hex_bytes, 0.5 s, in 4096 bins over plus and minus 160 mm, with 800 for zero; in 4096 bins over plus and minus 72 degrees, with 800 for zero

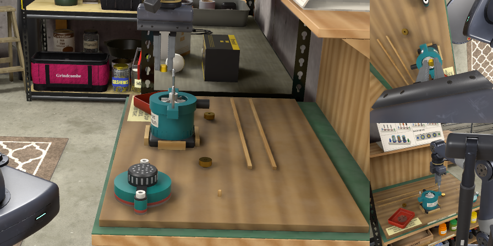R -33 323 1205, -1 100 -1, -100 -1 -1, 15. Camera 525, 1 35 94, 100 -3 0

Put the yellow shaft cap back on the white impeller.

6066FFA35800800800F05
